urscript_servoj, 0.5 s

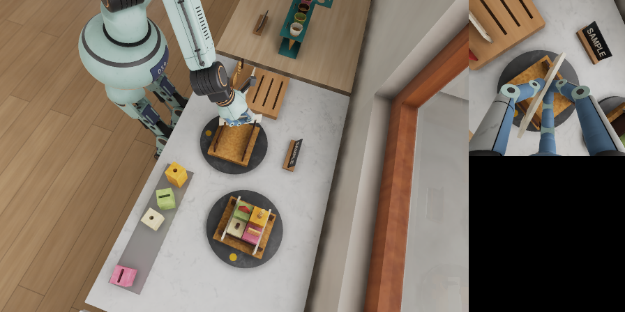R joints 33 26 108 49 40 -10, 473 -194 955, 37 26 -89, 48 -87 -6, 3, tips 0 -11 147, 6 5 146, -6 6 145. Torso joints 281. Base. Camera 556 -676 1734, -8 40 -91, 94 34 7
servoj([0.5817, 0.4539, 1.8906, 0.8562, 0.6941, -0.1678])
rq_move(250)
set_thumb([0.000, -0.011, 0.147])
set_index([0.006, 0.005, 0.146])
set_middle([-0.006, 0.006, 0.145])
set_torso([0.281])
set_base([0.000, 0.000, 0.0000])

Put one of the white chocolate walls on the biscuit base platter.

servoj([0.6719, 0.5057, 1.8660, 0.9320, 0.5423, 0.0886])
rq_move(255)
set_thumb([0.000, 0.001, 0.141])
set_index([-0.004, -0.003, 0.139])
set_middle([0.003, -0.002, 0.139])
